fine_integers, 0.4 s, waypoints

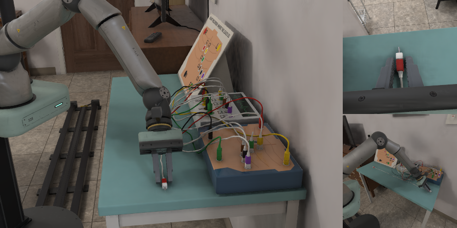R 703 -146 16, 39 -62 -68, -85 -53 -1, 19. Base. Camera 1130 -918 567, -42 82 -39, 89 45 -3
70269,-14629,1620,22508,-12463,9881,1889,0,0,0

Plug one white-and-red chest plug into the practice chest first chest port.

70268,-14597,1661,22514,-12461,9892,0,7,-5,-1
